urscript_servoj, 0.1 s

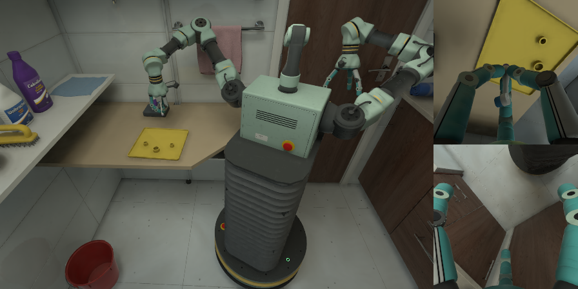R joints 118 34 -86 112 -104 143 161, 334 -170 289, -24 -17 -96, 63 72 -29, 142, tips 0 -82 147, 71 41 147, -71 41 147. L joints 134 44 64 119 -91 -82 -61, -40 581 166, -1 -1 -100, -17 -99 1, 6, tips 0 11 146, 9 -5 147, -10 -6 146. Torso joints 263. Base. Camera -754 -175 768, 65 40 -64, 51 -86 -2
servoj([2.0567, 0.5948, -1.4969, 1.9630, -1.8144, 2.4936, 2.8067]) # right
rq_move(0) # right
set_thumb([0.000, -0.082, 0.147]) # right
set_index([0.071, 0.041, 0.147]) # right
set_middle([-0.071, 0.041, 0.147]) # right
servoj([2.3447, 0.7597, 1.1194, 2.0732, -1.5925, -1.4368, -1.0649]) # left
rq_move(244) # left
set_thumb([0.000, 0.011, 0.146]) # left
set_index([0.009, -0.005, 0.147]) # left
set_middle([-0.010, -0.006, 0.146]) # left
set_torso([0.263])
set_base([0.000, 0.000, 0.0000])

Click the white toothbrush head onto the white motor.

servoj([2.3522, 0.7114, 1.1265, 1.9252, -1.6373, -1.5237, -0.4124]) # left
rq_move(255) # left
set_thumb([0.000, -0.002, 0.140]) # left
set_index([-0.008, 0.005, 0.136]) # left
set_middle([0.006, 0.003, 0.136]) # left
set_base([0.000, 0.000, -0.0001])
